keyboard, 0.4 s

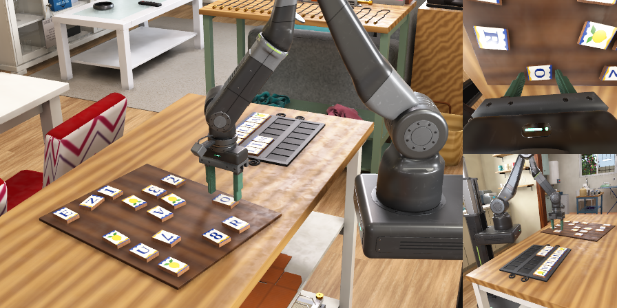R -35 793 1446, 0 100 0, -83 0 55, 64. Camera 834, -1 43 90, 100 2 0

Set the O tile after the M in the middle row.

> d1 f7 w1
